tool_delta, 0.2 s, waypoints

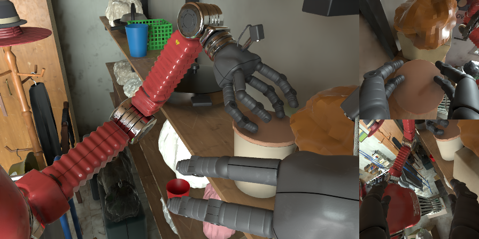R 70 216 207, -35 65 67, 90 42 6, 126, tips 18 -74 147, 18 74 147, -18 74 147, -18 -74 147. L 168 238 451, 53 57 -63, -77 0 -64, 66, tips 18 41 147, 18 -41 147, -18 -41 146, -18 41 146. Camera 1961, 0 49 87, 100 0 0

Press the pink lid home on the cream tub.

R502503501500500500500 L487494512500497500501t500500500i500500500m500499500r500500501
